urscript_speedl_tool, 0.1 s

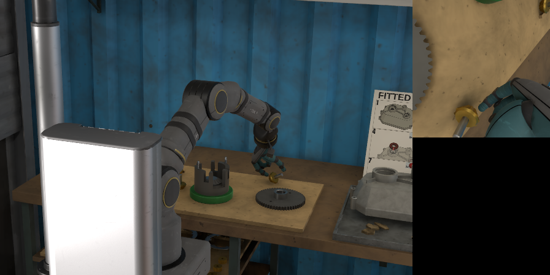R 209 712 1868, 64 73 25, -72 45 52, 33, tips 13 8 104, 13 70 105, 5 37 63. Base. Camera 760, 1 31 95, 100 -2 0

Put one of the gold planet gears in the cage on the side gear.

speedl(in_tool([0.007, 0.008, 0.022, 0.00, 0.00, 0.00]), a=5)
rq_move(150)
set_thumb([0.000, 0.000, 0.000])
set_index([0.000, 0.000, 0.000])
set_middle([0.000, 0.000, 0.000])
set_base([0.000, 0.000, 0.00])
